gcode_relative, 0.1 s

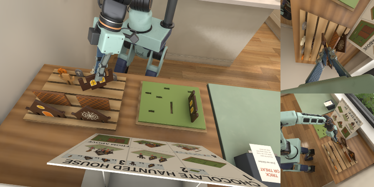R 513 69 156, 29 -20 -94, 58 82 0, 7. Camera 772 340 545, -54 -21 -81, -45 89 7

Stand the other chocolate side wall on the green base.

G91 G1 X-8.6 Y22.6 Z-0.1 A-0.1 B-0.1 C4.0 S0.0
